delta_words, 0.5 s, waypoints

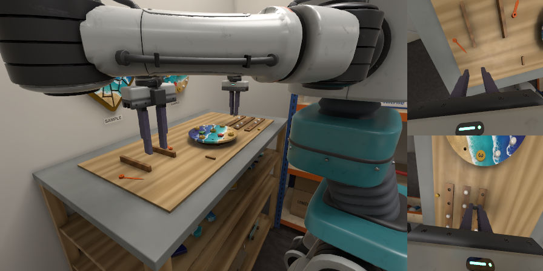R 156 254 1025, 0 100 1, -84 -1 55, 14. L -136 214 499, 0 100 0, 68 0 73, 37. Base. Camera 334, -1 35 94, 100 2 0

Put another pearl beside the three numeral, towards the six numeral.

R left 29 up 8 near 108 tipaway 0 close 14 L right 0 B500500500
